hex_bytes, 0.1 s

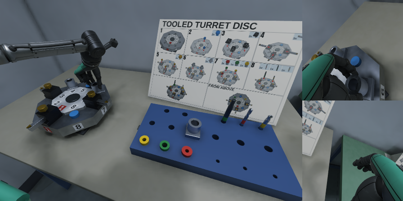R 473 81 86, -1 100 0, 67 0 74, 96, tips 15 -12 123, 21 106 124, 4 106 125, -13 107 122, -28 104 102. L -268 309 493, 0 100 2, 85 1 -52, 33, tips 14 -20 124, 24 -68 125, 5 -69 125, -11 -43 56, -22 -42 50. Base. Head 17 32. Camera 387, -3 64 76, 100 4 0

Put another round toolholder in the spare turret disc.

8008008008008008000008008008008008008008008008008008008008008008008007FB823800800800CE6800800800800800800800800800800800800800800800800800800800800
